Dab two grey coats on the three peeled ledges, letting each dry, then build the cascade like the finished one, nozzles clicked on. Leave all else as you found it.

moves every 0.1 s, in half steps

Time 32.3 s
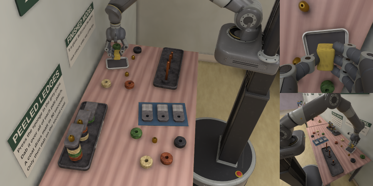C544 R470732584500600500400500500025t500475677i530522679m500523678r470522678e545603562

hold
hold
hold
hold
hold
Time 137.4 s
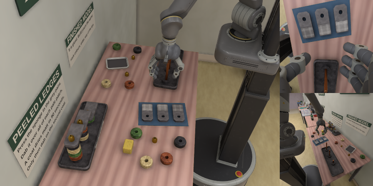C544 R535701497500600500403500524068t500453676i530544678m500545678r470544678e594555517

hold
hold
hold
hold
hold
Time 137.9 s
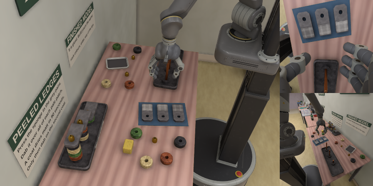C544 R535701497500600500403500524068t500453676i530544678m500545678r470544678e594555517

hold
hold
hold
hold
hold
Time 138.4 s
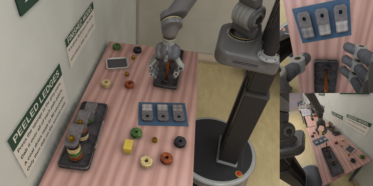C544 R535701497500600500403500524068t500453676i530544678m500545678r470544678e594555517

hold
hold
hold
hold
hold
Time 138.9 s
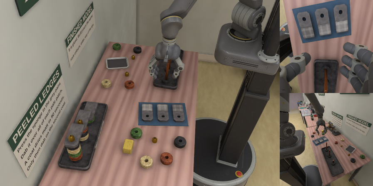C544 R535701497500600500403500524068t500453676i530544678m500545678r470544678e594555517

hold
hold
hold
hold
hold
